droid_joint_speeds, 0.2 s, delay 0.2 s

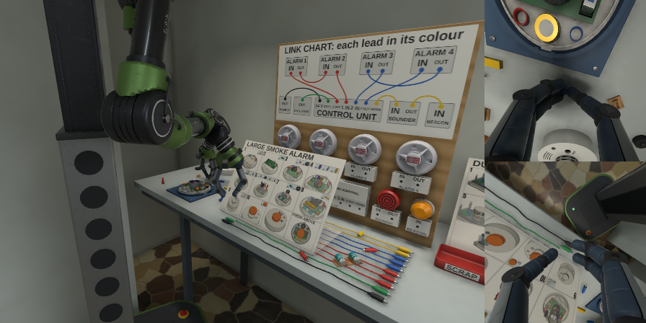R joints -48 -28 115 -39 -82 -99, 268 -114 136, -4 -3 -100, -87 50 2, 21, tips 0 -20 145, 12 18 147, -12 18 146. L joints 14 -5 81 -35 -87 -69, 367 351 39, 3 -5 -100, -49 87 -6, 2, tips 0 10 145, 12 -9 147, -12 -9 147. Torso joints 823. Base. Camera -73 -860 474, 44 85 -27, 89 -46 1

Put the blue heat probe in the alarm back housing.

[0.00, 0.00, 0.00, 0.00, 0.00, 0.00, 0.84, 0.000, 0.000, 0.000, 0.000, 0.000, 0.000, 0.000, 0.000, 0.000, -0.01, -0.01, 0.02, 0.00, -0.02, 0.00, 1.00, 0.000, 0.000, 0.000, 0.000, 0.000, 0.000, 0.000, 0.000, 0.000, 0.000, 0.000, 0.000, 0.00]
